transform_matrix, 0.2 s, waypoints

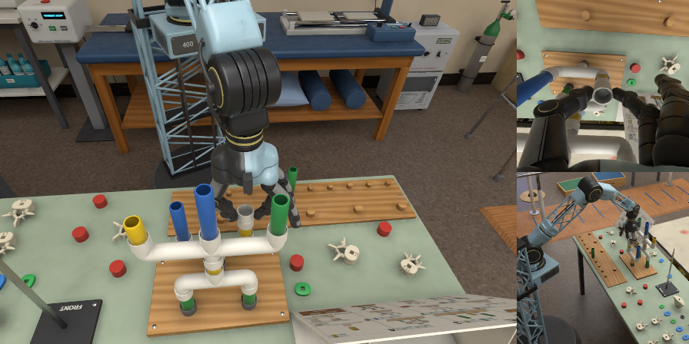R 804 -176 939, 1 0 -100, 39 92 1, 28, tips 0 -27 176, 30 95 176, 0 24 178, -30 95 176. Base. Camera 1156 -356 1421, -63 37 -69, 49 87 2
matrix: -0.922 0.386 0.015 0.804 0.386 0.922 0.001 -0.176 -0.013 0.007 -1.000 0.939; gripper: 0.028; thumb: 0.000 -0.027 0.176; index: 0.030 0.095 0.176; middle: 0.000 0.024 0.178; ring: -0.030 0.095 0.176
base: 0.000 0.000 0.000

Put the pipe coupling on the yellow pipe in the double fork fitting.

matrix: -0.923 0.386 0.009 0.804 0.385 0.923 -0.008 -0.176 -0.011 -0.004 -1.000 0.928; gripper: 0.014; thumb: 0.000 -0.018 0.172; index: 0.030 0.096 0.176; middle: 0.000 0.009 0.173; ring: -0.030 0.094 0.176
